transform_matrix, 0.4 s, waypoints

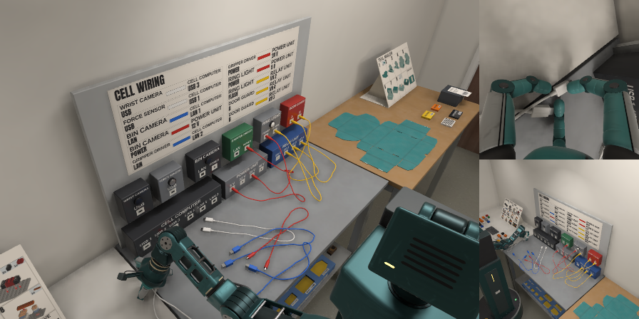R 191 -633 7, 3 -53 -85, -84 -47 27, 28, tips 0 -22 137, 19 11 137, -20 11 137. Base. Camera 435 14 976, -57 -55 -61, -70 71 1
matrix: 0.542 -0.840 0.026 0.191 -0.705 -0.471 -0.529 -0.633 0.457 0.268 -0.848 0.007; gripper: 0.028; thumb: 0.000 -0.022 0.137; index: 0.019 0.011 0.137; middle: -0.020 0.011 0.137
base: 0.000 0.000 0.000

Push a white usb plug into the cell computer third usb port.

matrix: 0.508 -0.861 0.004 0.193 -0.728 -0.432 -0.533 -0.630 0.461 0.268 -0.846 0.003; gripper: 0.031; thumb: 0.000 -0.024 0.138; index: 0.020 0.011 0.137; middle: -0.021 0.012 0.137
